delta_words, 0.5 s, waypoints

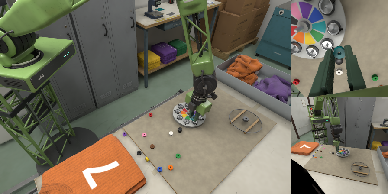R 228 661 548, -1 100 0, 59 0 -81, 19. Base. Camera 741, 0 68 73, 100 1 0

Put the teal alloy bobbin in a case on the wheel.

R right 22 down 10 away 20 tipaway 0 close 5 B500500500
